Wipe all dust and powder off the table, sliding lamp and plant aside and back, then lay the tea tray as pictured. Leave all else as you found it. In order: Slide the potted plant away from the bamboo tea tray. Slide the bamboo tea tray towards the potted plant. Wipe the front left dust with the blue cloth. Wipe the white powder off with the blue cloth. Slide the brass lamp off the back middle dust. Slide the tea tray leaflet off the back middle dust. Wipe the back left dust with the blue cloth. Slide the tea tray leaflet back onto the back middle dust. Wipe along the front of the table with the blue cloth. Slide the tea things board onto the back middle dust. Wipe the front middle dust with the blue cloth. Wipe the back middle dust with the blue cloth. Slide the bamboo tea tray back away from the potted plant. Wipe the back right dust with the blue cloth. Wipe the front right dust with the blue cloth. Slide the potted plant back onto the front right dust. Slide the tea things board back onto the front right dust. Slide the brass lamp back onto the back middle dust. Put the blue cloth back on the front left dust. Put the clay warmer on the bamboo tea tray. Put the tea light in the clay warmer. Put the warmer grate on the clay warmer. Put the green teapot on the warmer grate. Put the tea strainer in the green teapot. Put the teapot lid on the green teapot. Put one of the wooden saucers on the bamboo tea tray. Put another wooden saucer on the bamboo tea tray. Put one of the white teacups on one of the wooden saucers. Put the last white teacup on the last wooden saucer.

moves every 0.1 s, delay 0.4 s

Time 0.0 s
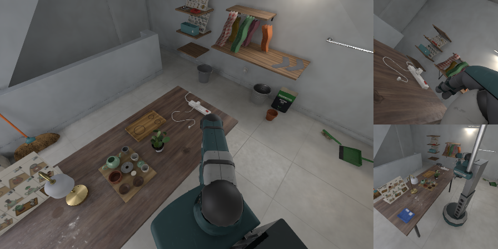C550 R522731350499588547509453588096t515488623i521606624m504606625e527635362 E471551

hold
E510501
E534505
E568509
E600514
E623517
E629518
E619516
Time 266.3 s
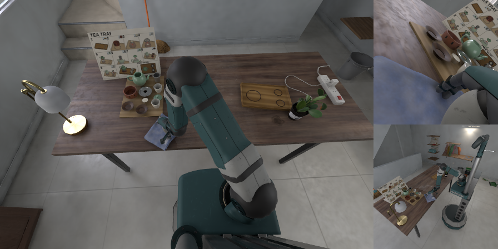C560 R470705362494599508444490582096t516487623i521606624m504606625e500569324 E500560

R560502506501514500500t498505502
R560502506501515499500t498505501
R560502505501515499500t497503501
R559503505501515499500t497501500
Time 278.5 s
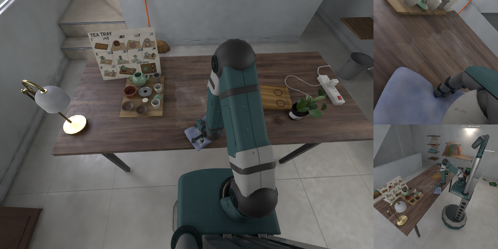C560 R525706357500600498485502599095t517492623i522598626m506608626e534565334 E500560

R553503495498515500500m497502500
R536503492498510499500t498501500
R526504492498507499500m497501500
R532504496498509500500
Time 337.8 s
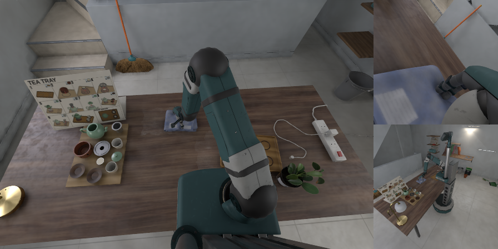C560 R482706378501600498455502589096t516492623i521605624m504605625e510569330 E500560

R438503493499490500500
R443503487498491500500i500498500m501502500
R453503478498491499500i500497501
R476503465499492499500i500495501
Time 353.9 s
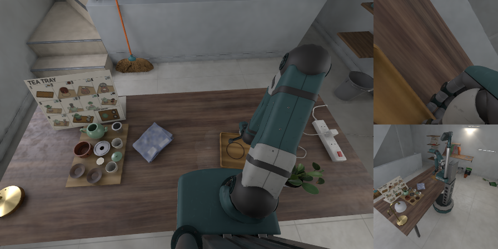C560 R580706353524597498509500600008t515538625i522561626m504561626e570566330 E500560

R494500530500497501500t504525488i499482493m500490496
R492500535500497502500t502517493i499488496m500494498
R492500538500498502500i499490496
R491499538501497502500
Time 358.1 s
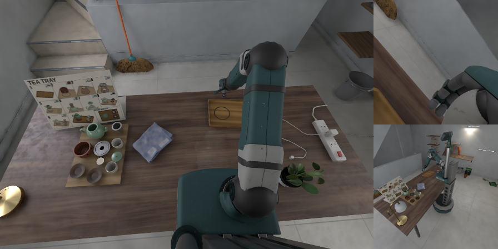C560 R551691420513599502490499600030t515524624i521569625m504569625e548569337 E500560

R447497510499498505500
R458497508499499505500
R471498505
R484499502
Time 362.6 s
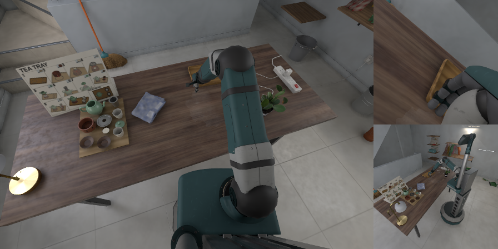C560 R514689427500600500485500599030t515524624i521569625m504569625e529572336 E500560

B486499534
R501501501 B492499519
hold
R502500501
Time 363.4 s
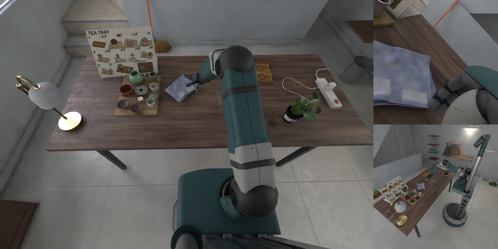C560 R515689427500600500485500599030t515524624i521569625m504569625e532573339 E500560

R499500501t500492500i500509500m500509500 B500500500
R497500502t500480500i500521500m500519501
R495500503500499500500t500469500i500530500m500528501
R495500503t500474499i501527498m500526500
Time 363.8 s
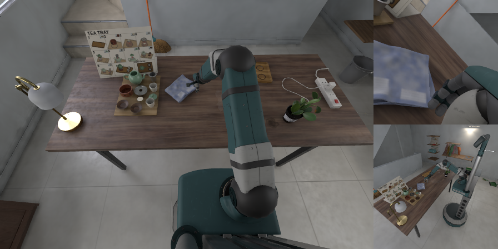C560 R515689427500600500485500599030t515524624i521569625m504569625e532572338 E500560

R494500504501499500500t500483498m500519499
R493500505i500506499
R492501506500499500500i500502500
R491501506500499500500
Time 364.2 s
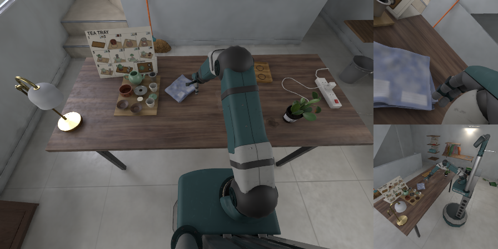C560 R513689428500600500484500599088t515495625i521600626m504597626e531573339 E500560

R489501506501498500500
R489500507
R488500507501498500500
R488501507
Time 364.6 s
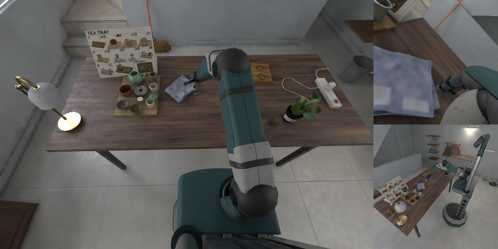C560 R510689430500600500483500599096t515488623i521606624m504606625e530575340 E500560

R489501507501499500500
R489500508501499500500
R488501507500498500500
R488501507
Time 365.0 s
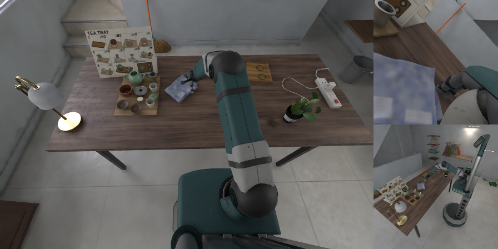C560 R505689433500600501480499598096t515488623i521606624m504606625e527578341 E500560

R488500508501499500500
R489501507501499500500
R490501507501499500500
R490500507501499500500
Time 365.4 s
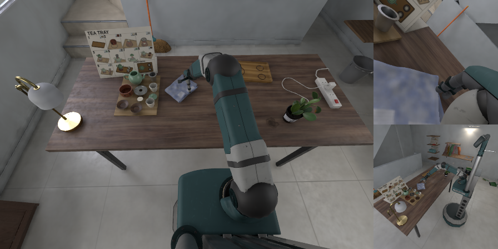C560 R500689437500600501478499598096t515488623i521606624m504606625e525582342 E500560

R491500506501499500500
R492500504
R493501504501499500500
R494501504
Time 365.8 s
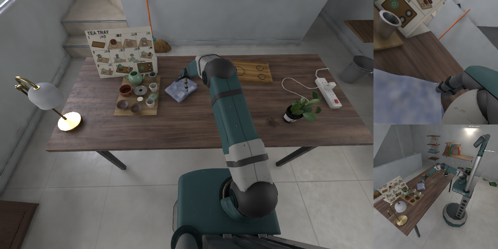C560 R496690440499600502476497597096t515488623i521606624m504606625e524585343 E500560

R495500503
R496500502500500500500
R497500502
R498500502
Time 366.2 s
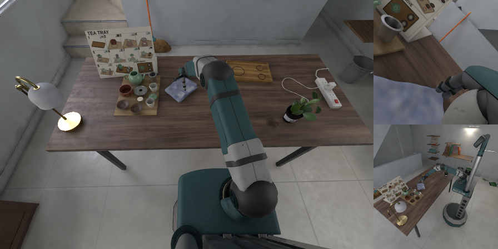C560 R493690442499600503475497597096t515488623i521606624m504606625e522588343 E500560

R499500501500500500500
hold
hold
R497513501497499499500
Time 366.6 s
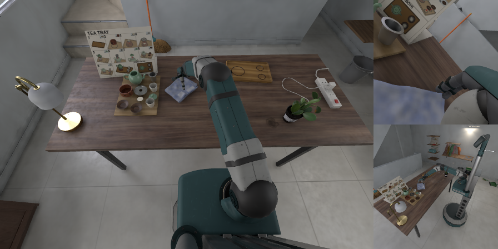C560 R491690443499600503474497597096t515488623i521606624m504606625e522589343 E500560

R493525503495499499500
R493530504495499499500
R495528503
R498524501499500500500
R502519500
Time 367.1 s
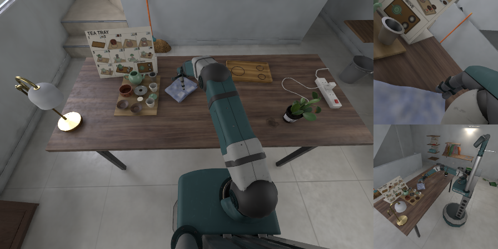C560 R491692443500600502474498597096t515488623i521606624m504606625e521591344 E500560

R515511499500502500500
R530505497500504500500
R546504496499507500500
R555504496499508500500t500499500m499498501
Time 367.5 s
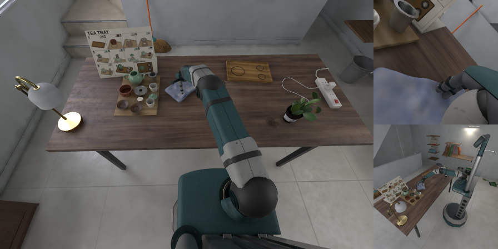C560 R489705444501600496473504596096t515488623i521606624m504606625e520606346 E500560

R559504496499509500500t499499500
R561503495498509500500
R561503495498509500500
R561504495498509500500i499499501m499498501
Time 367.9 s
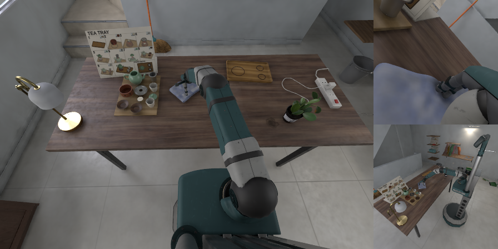C560 R502706443500600498480502598096t516488623i522606624m505608625e527600347 E500560

R561504496498509500500
R562504495498510500500m499497501
R562504494498510500500
R562504493498510500500m499498500
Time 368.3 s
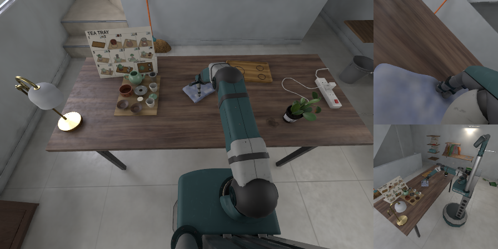C560 R525706442500600498493502600096t515488623i522606624m505607625e538595348 E500560

R561504493499510500500
R561504492499510500500
R561503490498509500500
R561503489498509500500i499499500m498498501
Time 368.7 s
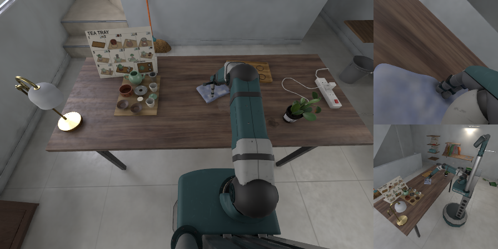C560 R549706440500600498506502600096t515487623i521606624m505606625e549593347 E500560

R560504490498510500500
R558504490498509500500m498499501
R545503489499507500500
R527504488499505500500t499501500i500498501
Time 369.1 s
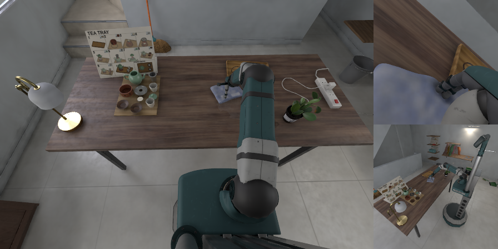C560 R573706437500600498519502598096t515487623i521606624m505606625e560593346 E500560

R499504489498500500500i500496501
R476503492498496500500i500495501m499499500
R457504494498494501500i500494501
R446504495498492501500i501494502
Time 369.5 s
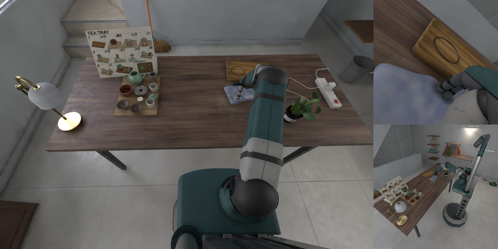C560 R592706434499600498530502595096t515487623i520605624m504606625e568593343 E500560

R441503496498491500500t501501500i501494502m502499501
R440504496499490500500t502501500i501493502
R439504496499490500500t502502500i501493502
R440504494498491501500i501493502m502500500
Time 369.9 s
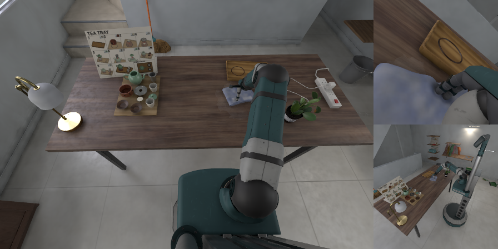C560 R581706431499600498525502597096t514488623i520602624m502606625e562589344 E500560

R448504484498492501500t502503500m502501500
R460504473498494501500
R484504465498498500500t502502501m501501500
R508504464498502500500t501502501i501496501m501501500
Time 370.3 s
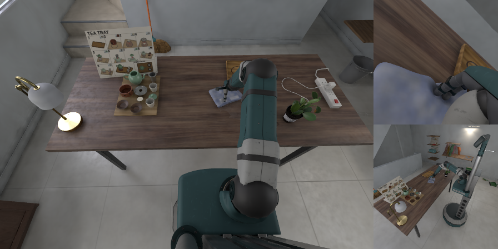C560 R558706430500600499511501599096t515490623i520598626m503605626e551586345 E500560

R532504475498507501500i501496500m500501500
R548504489497510501500i500497500
R556504498497510500500t499499499m498501500
R560504500498510500500
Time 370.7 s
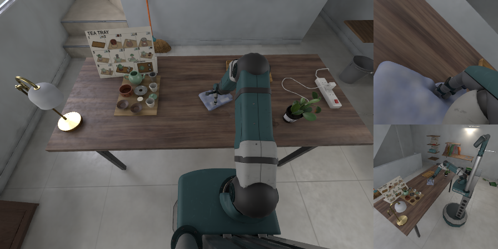C560 R548706419500600499505501600094t517492623i521598626m505606625e548578342 E500560

R561504500498511500500t499500500i499497501
R561504500498511500500t499501501m498501500
R558504496499510500500i499496501m497501500
R552504488499509500500i498496500
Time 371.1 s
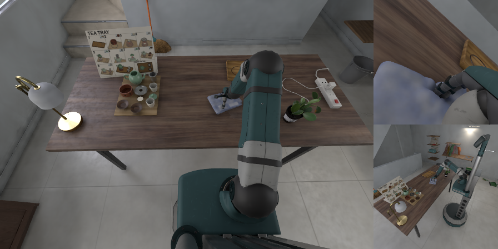C560 R566706416500600498518502598094t517493623i522598626m506606625e558579341 E500560

R535504472498507500500t499501499m497502500
R512504459498504500500t499500499
R484504463498500501500i500496501
R463503476498495501500t500500501i500494502
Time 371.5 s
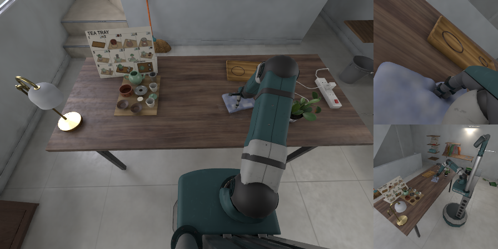C560 R589706415499600498532502595094t516492624i521597626m505606625e569581339 E500560

R450504487498491500500t501500501i501494502
R444504492498489500500m501499501
R441504495498489501500t502500500i502494501
R439504496498489501500i502495501
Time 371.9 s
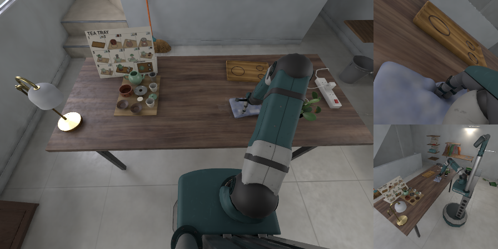C560 R591706404499600498536502593094t515493623i520598625m503608625e570576336 E500560

R438504495498488501500m501500500
R440504492498488501500i502497501m501500500
R452504479498491501500m502501500
R468504465498494501500i502497500
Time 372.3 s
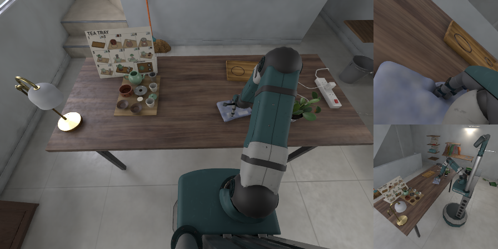C560 R568706400500600498520502598093t515493624i520596627m503606626e557572338 E500560

R482504462i502497500
R491504469m500499500
R496504481t501499500
Ri500495501m500498500
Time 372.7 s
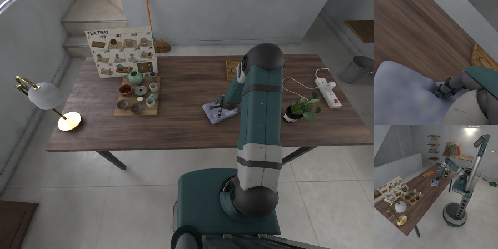C560 R548706394500600498506502600094t515493623i521598626m504607625e548569337 E500560

hold
Ri499494502m499498501
Rm499497501
Ri499493501
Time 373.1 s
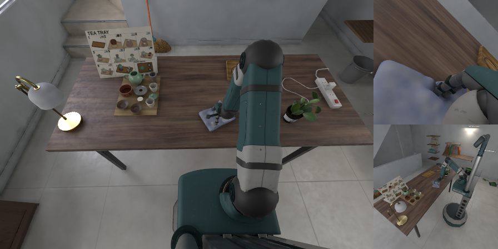C560 R545706385500600498505502600095t516493624i522599626m505608625e547567336 E500560

hold
Ri500495501
Ri500496501
hold
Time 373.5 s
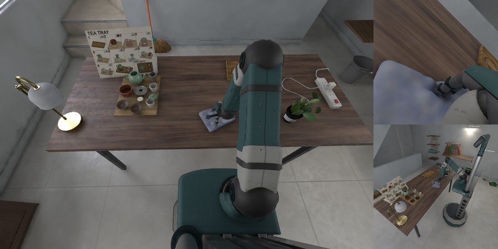C560 R545706385500600498505502600095t516492623i521598627m504607625e546567336 E500560

hold
hold
Rt501500499i500497500
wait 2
Rm499498501
R505503498498502500500i500496501
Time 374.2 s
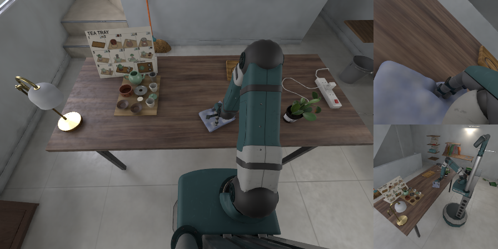C560 R545706385500600498505502600094t516492623i521597626m504606625e546567336 E500560

R519504498498505500500i500495501
R536504499498508500500
R550504501498511500500i500496501
R557504501498513500500t499501500i500496501
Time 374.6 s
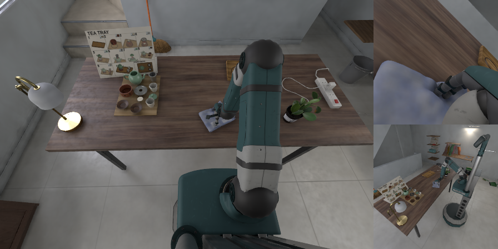C560 R545706385500600498505502600095t516492622i521598626m504606625e546567336 E500560

R560504501498514500500m499501500
R561504501498513500500
R562504501498513500500t499500500i499498500m499502500
R560504496498512500500t498500500
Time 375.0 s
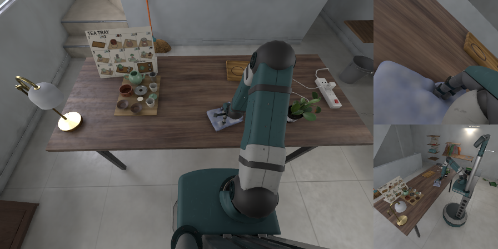C560 R563706386500600498519502598092t517492622i521595627m504604626e557568335 E500560

R552504487498511500500m498503500
R535504477498509500500m498503500
R511504466m498503500
R486504464498500500500
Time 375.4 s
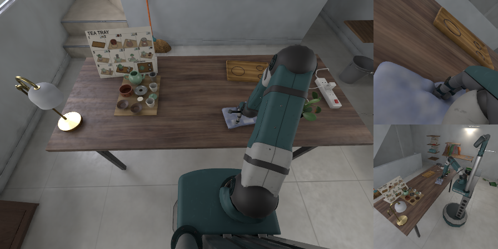C560 R586706386499600498536502593092t516492622i521595627m505604626e569569333 E500560

R463504474498494500500
R448504486498490501500t501500500
R442504493498487501500i501494501m500499500
R440503494498486501500t502500500
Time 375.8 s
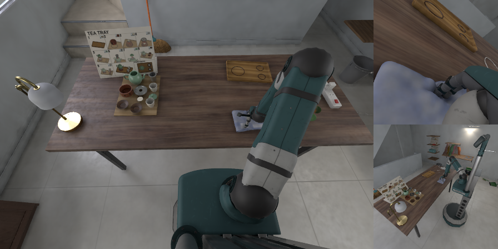C560 R591706376499600499543502590095t515492622i520598626m504608625e573567330 E500560

R439503495498486501500i501493501
R437504495498485501500i502493502m501500501
R437504494498485501500
R436503493498484501500t502500500
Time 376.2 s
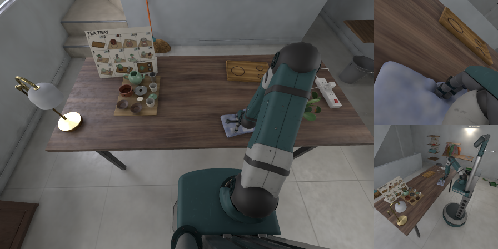C560 R573706372500600498529502596094t514492622i519597626m503607625e566566332 E500560

R436504493498484501500m501501500
R436504492498484501500i502496501m501501500
R436504492498484501500
R436504492498484501500i502497500m502502499
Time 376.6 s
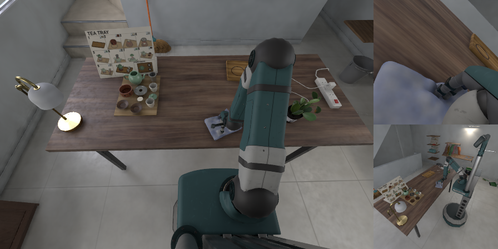C560 R549706370501600498509502600093t515492622i520595627m503606626e551565334 E500560

R436504491498484500500i502498500
R436504491498484500500i502499500
R436504491498484500500m501502500
R436503491498485500500
